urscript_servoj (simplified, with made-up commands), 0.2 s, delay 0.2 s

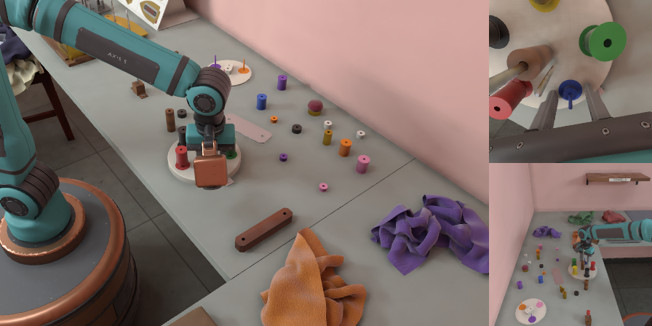R joints 45 -2 115 0 66 78, 448 -394 34, 0 0 -100, 83 -55 0, 42. Base. Camera 28 -1089 817, 44 58 -69, 82 -58 3
servoj([0.7926, -0.0281, 2.0074, -0.0038, 1.1568, 1.3667])
rq_move(158)
set_base([0.000, 0.000, 0.0000])

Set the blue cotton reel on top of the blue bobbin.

servoj([0.7914, -0.0478, 1.9522, -0.0038, 1.2327, 1.3676])
set_base([0.000, 0.000, -0.0001])
